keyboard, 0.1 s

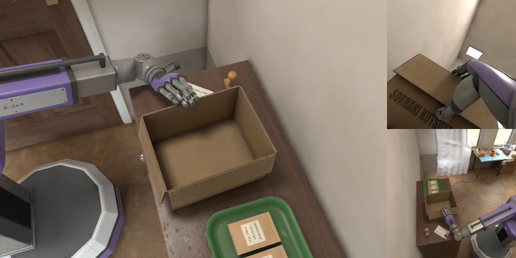R -19 697 458, 56 32 -76, 19 -95 -25, 93, tips 15 -7 122, 21 102 120, 4 102 123, -13 103 120, -28 99 100. Camera 816, -1 87 48, 100 2 0

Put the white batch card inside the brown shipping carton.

> a3 r2 w8 i2 e1
